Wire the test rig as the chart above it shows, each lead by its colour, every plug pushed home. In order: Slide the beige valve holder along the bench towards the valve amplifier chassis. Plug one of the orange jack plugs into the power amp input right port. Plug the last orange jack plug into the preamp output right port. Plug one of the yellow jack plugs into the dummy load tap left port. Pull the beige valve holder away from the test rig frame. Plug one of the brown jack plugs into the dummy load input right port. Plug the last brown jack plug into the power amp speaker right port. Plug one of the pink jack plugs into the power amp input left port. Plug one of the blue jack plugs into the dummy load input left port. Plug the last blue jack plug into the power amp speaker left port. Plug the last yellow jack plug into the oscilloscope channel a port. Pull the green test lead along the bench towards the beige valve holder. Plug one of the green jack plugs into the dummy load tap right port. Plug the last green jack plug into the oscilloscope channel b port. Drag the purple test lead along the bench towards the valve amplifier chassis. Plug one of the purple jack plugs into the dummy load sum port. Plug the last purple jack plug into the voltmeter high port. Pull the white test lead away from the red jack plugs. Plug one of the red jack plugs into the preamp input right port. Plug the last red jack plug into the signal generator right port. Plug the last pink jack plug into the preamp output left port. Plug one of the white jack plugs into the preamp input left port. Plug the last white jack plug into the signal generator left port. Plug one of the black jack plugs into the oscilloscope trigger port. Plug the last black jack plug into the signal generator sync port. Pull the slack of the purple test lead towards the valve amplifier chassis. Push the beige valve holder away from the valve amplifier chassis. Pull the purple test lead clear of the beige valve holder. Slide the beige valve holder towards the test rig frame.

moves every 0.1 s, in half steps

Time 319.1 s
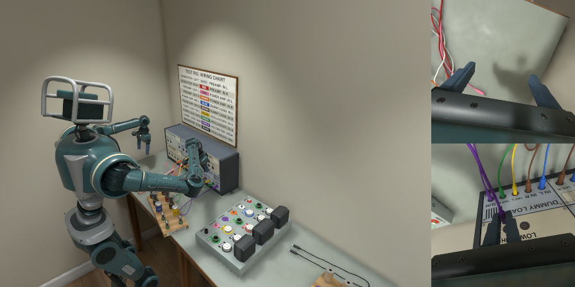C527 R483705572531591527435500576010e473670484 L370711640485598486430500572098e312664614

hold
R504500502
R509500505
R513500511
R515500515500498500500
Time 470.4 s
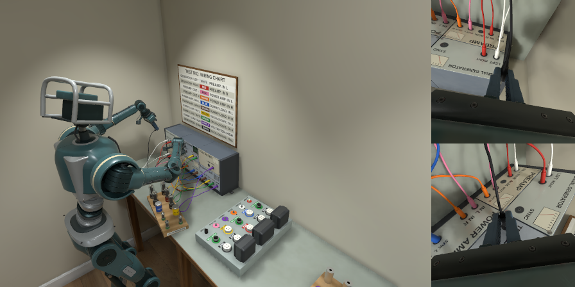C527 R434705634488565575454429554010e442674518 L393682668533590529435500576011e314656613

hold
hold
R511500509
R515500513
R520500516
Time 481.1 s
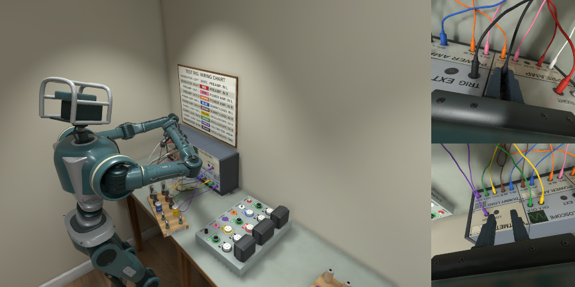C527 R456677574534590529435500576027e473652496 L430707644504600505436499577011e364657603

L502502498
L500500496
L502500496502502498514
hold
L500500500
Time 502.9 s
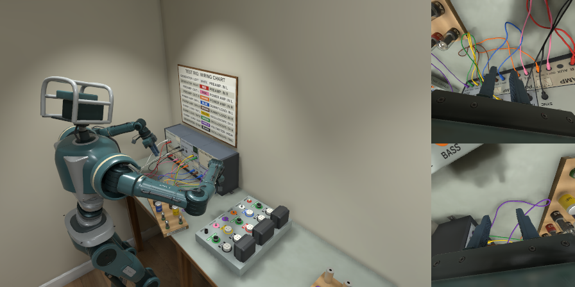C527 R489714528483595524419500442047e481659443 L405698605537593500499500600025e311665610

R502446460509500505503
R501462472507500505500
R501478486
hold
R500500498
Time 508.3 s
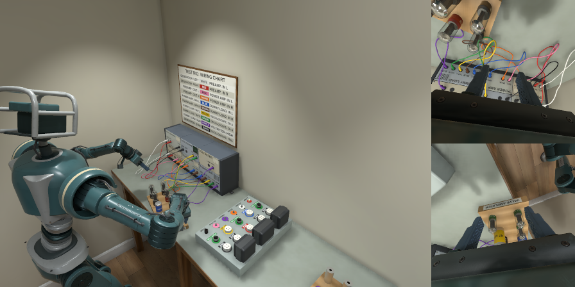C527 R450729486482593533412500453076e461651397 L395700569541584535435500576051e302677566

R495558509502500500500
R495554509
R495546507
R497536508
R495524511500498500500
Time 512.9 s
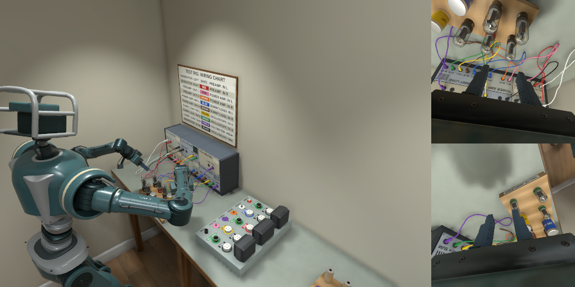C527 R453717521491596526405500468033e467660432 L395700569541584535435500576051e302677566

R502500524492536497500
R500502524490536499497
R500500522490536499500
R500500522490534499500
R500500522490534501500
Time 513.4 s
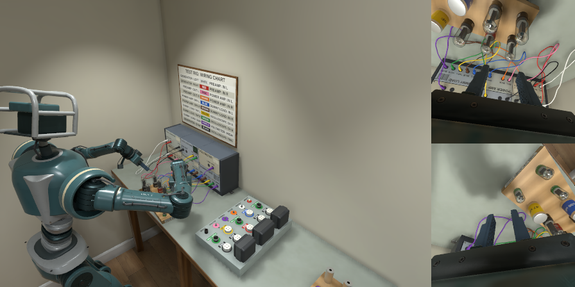C527 R453717527500598519400500502030e466661443 L395700569541584535435500576051e302677566

R500500522492536501496
R500500522492536501500
R500500522490534503500
R500500522490534503500e490494541
R498500522492536503496
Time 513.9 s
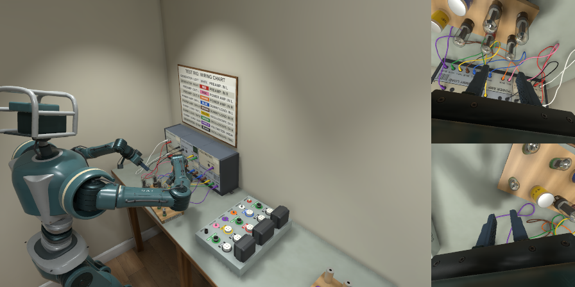C527 R453717533503600509406500535026e464661454 L395700569541584535435500576051e302677566

R498500522492536503500
R498500522492534505500
R498498524492534505500
R498500522492534505497
R494506523492532505500
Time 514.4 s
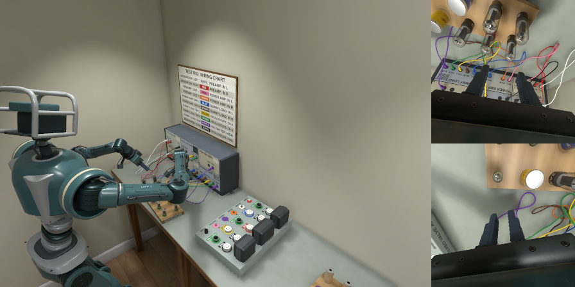C527 R452717539500600501424500564019e459662464 L395700569541584535435500576051e302677566

R492514523494528505500
R490528523498520504500
R486542521498510502500
R484548522
R484550520
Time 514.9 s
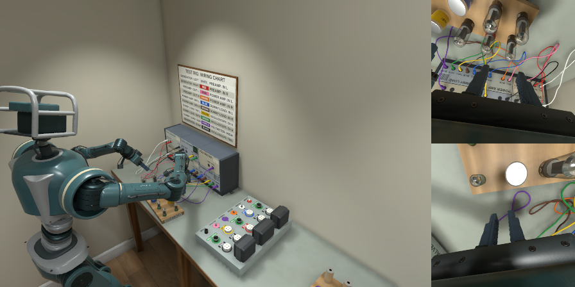C527 R449725546497600497435500576019e453666472 L395700569541584535435500576051e302677566

R487540515502500500500
R491526509
R494512505
hold
hold
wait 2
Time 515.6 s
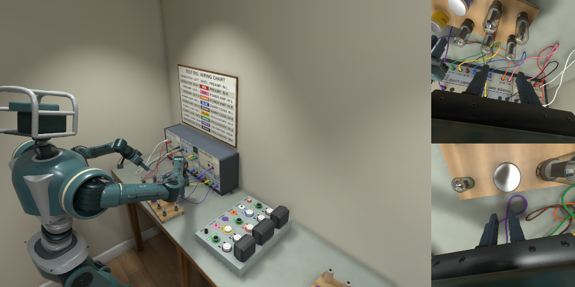C527 R447732548497600498435500576019e451668474 L395700569541584535435500576051e302677566

R502498502
hold
hold
hold
R498510502500504500500
R497522506498510500500
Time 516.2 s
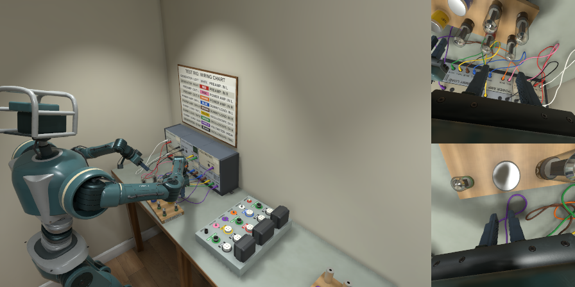C527 R447732548497600498436500577019e450669475 L395700569541584535435500576051e302677566

R497532510498516502500
R495540511498518502500
R497538506500514500500
R496532504500508500500e489506509
R498526502
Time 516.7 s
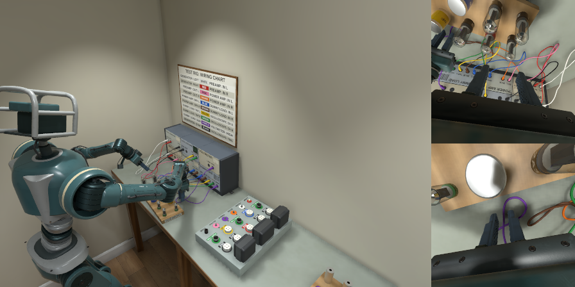C527 R446742551496600497446500584019e445672478 L395700569541584535435500576051e302677566

R500522502
R502520500
R500514500
hold
R500502500
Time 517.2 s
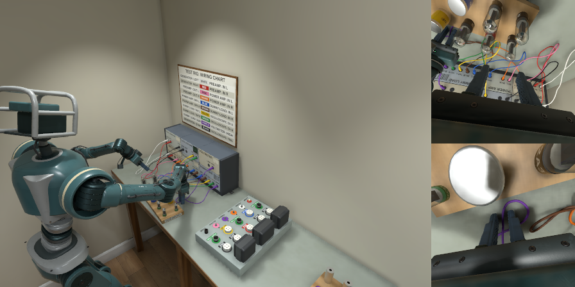C527 R446746551496600497446500584019e444673479 L395700569541584535435500576051e302677566

R500500500500500500481
hold
hold
hold
hold
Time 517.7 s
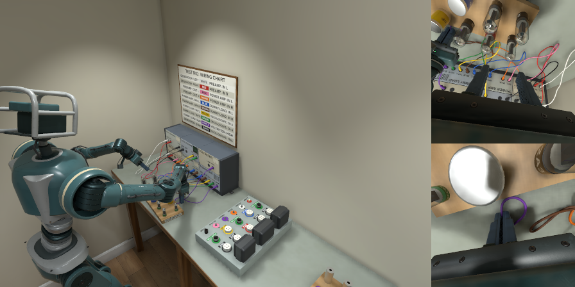C527 R446746551496600497446500584002e444674479 L395700569541584535435500576051e302677566

hold
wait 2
R506498497502498500500
R514494495502496498500
R521488490502492498500
R529484485502488496500
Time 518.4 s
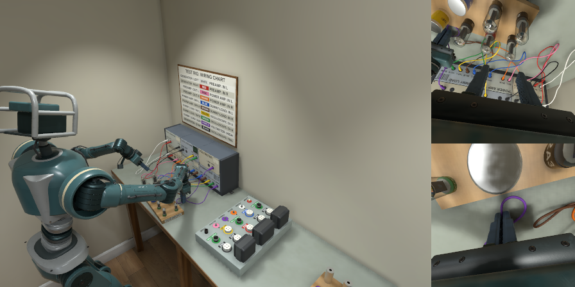C527 R449744549497600498442500582002e446673477 L395700569541584535435500576051e302677566

R535482483504486496500
R536482481504484496500
R536482479505480493500
R536480479507474491500
R538480476509470491500
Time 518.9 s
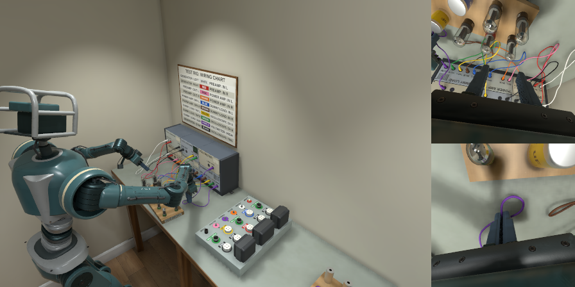C527 R459739544504600504427500568002e453671469 L395700569541584535435500576051e302677566

R538480474509470491500
R536480475511468491500
R536480475513468491500e531480447
R536482475513468493500e527482445
R536480477514468495500
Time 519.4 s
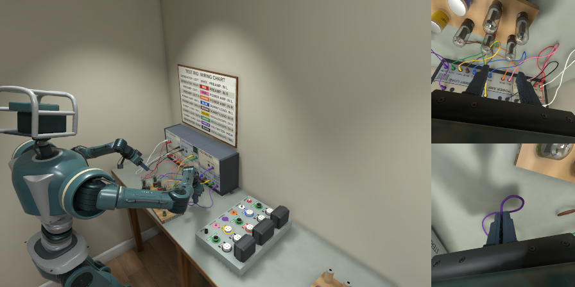C527 R470734537508598518410500543002e462666454 L395700569541584535435500576051e302677566

R532482479514468495500
R530484479514468495500
R528488481514468497500
R527490483514468497500
R525490484514468499500
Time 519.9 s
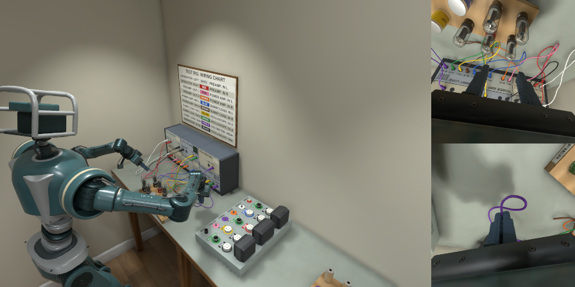C527 R478730531504594533401500513002e465665441 L395700569541584535435500576051e302677566

R525488484516468499500
R525488484516466501500
R525490484514466501500
R525490484514468501500
R523490484514468503500
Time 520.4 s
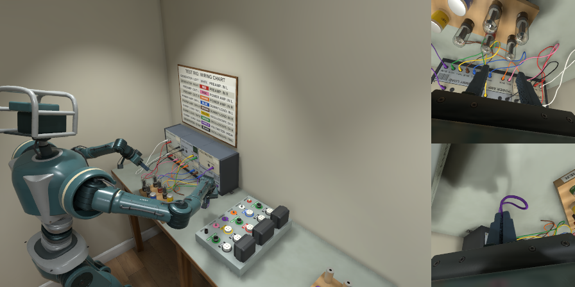C527 R485727527491589545402500482002e466664432 L395700569541584535435500576051e302677566

R523490484514468503500
R521490484512470503500
R515492487510478503500
R509494493506486501500
R504498496502492500500
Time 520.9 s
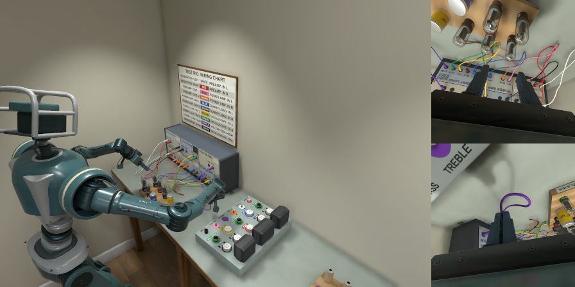C527 R489724524479584550408500462002e466665430 L395700569541584535435500576051e302677566

R500500500
hold
hold
R506500501500502500500 L507500489500498500500
R514500505500506500500 L514502475500494500500
R527502510500510500500 L524504456502488498500
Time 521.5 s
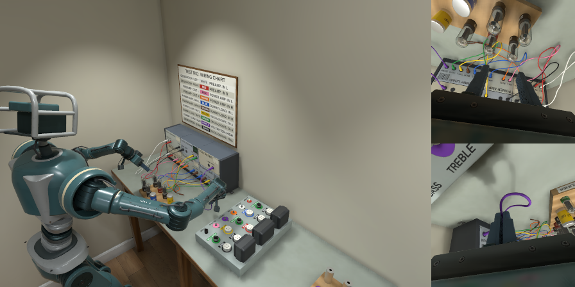C527 R490724524480584551407500463002e466665431 L396700567541584536433500575051e305677566

R536502515500512500500 L532506439504486498500
R540500518500514500500 L538506428504484498500
R542500516500514498500 L538506428502482498500
R538500515500512498500 L532514435502484498500
R531500513500512500500 L527524445502488498500e550512471
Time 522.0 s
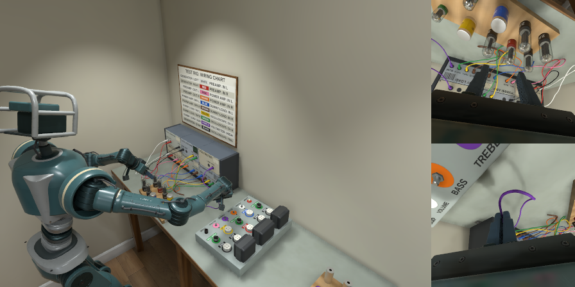C527 R500725528486584553403500474002e465666439 L406702549537582544423500564051e323683558

R519500508500508500500 L517538466502492500500
R508500503 L509550485502496500500
R504500502 L503558494
L500556498
L498544502
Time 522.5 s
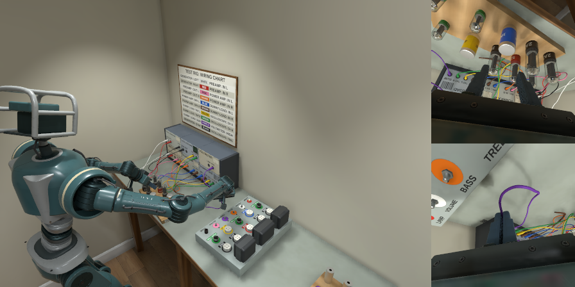C527 R503725530488584553402500478002e465666441 L408715544535581547420500560051e324688554

L500528500
L500514500
hold
L500500500
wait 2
L500508502
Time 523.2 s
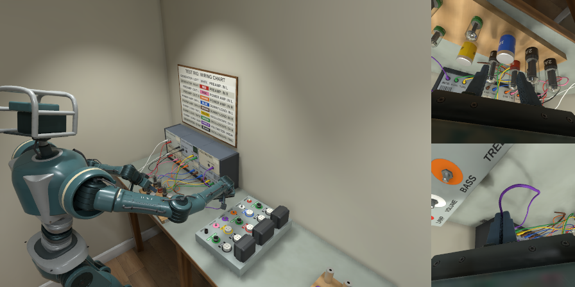C527 R503725530488584553402500478002e465666441 L408719544535581547420500561051e323689553

L500520504
L500532504
L501540506e492506499
L501540506
L503534506
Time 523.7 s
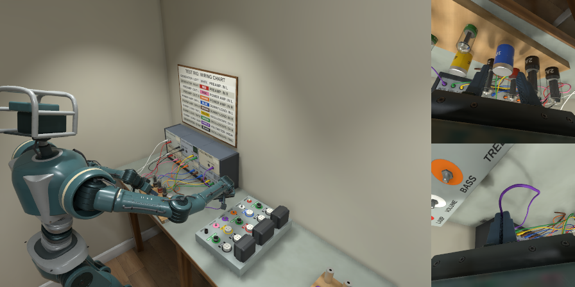C527 R503725530488584553402500478002e465666441 L409728545536581547420500561051e321691552

L502530504
L500526502
L500526500
L500526502
L502520502
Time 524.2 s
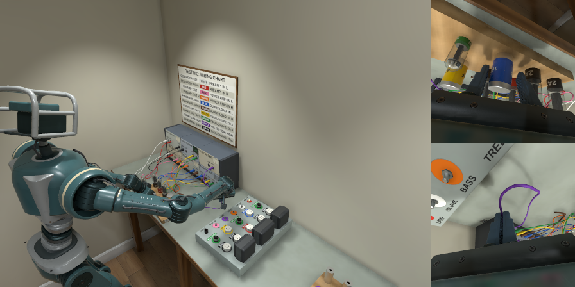C527 R503725530488584553402500478002e465666441 L409736546536581547420500561051e320694550

L502512502
L500506500
hold
hold
L500500500500500500480
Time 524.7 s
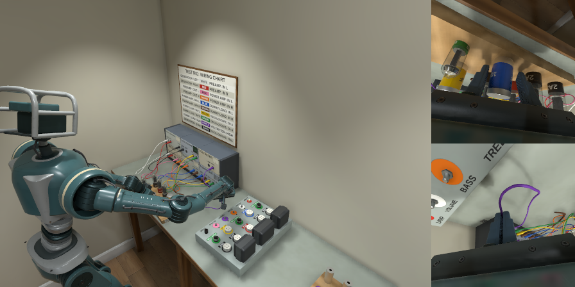C527 R503725530488584553402500478002e465666441 L409737546536581547421500561051e320694550

hold
hold
hold
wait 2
L500500504500500500496
L499500506
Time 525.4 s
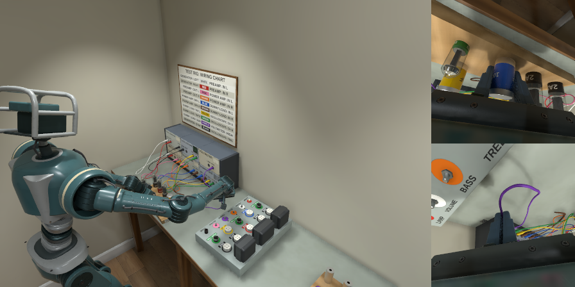C527 R503725530488584553402500478002e465666441 L409737546536581546421500561034e320694550

L499500512
L498500518
L498500522
L498500524
L500500524
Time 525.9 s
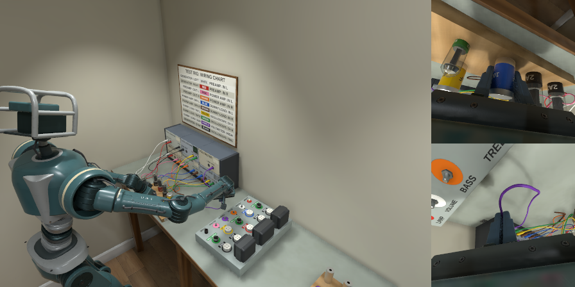C527 R503725530488584553402500478002e465666441 L409737550536581546421500561034e319693551

L500500524
L502500524e499490512
Re502492498 L504500526
L506500524
L506500522
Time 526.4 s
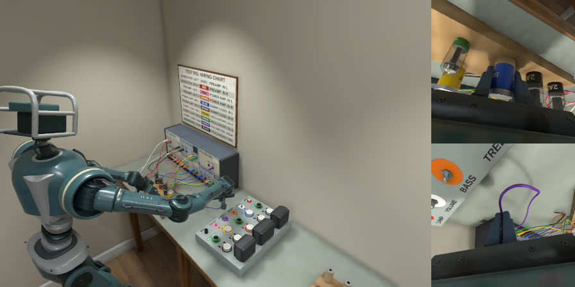C527 R503724530488584553403500478002e465665441 L410737556536581546421500561034e318691554

L508500521
L508500521
L510500521
L510500521
L508500519
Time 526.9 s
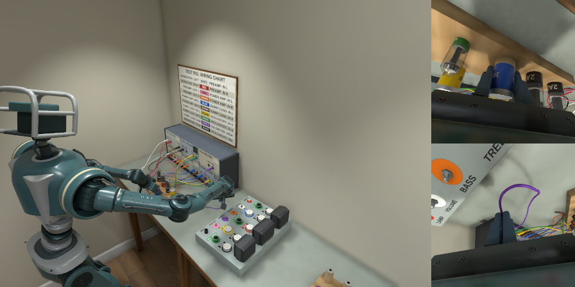C527 R503725530488584553402500478002e465665441 L412737561535581546421500561034e319690554

L505500516
L505500512
L503500508
L502500504
hold
hold
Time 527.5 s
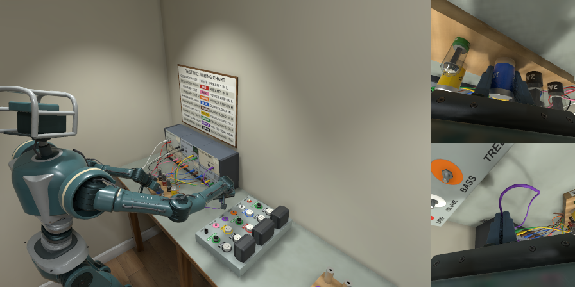C527 R503725530488584553402500478002e465665441 L413737564535581546421500561034e320689555

L502500504
L503500508
L505500512
L505500516
L506500518
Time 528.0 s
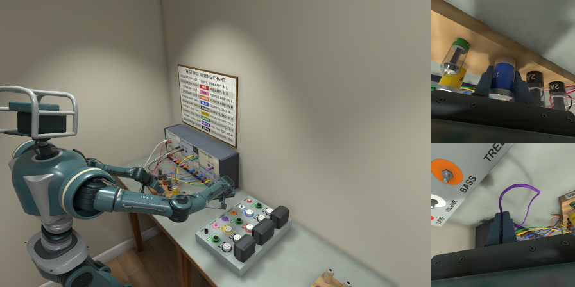C527 R503725530488584553402500478002e465665441 L414737566535581546421500561034e320689555

L506500522
L508500521
L508500521
L508500519
L508500521
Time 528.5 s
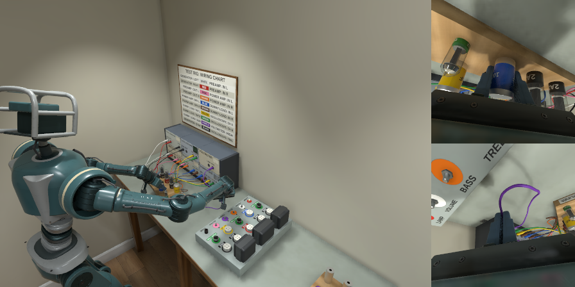C527 R503725530488584553402500478002e465665441 L416737572535581546421500561034e322688555

L508500521
L508500523
L508500521
L506500518
L503500512
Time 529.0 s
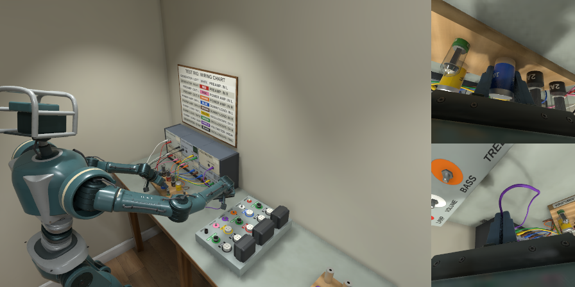C527 R503725530488584553402500478002e465665441 L418737577535581546421500561034e323687556

L503500508
hold
hold
hold
L503500506
L503500508e500494504
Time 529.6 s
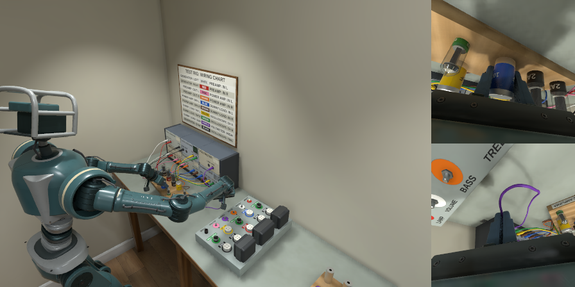C527 R503725530488584553402500478002e465665441 L418737577535581546421500561034e324686556

L503502510e503492506
L503502512
L506500518
L508500517
L508500517
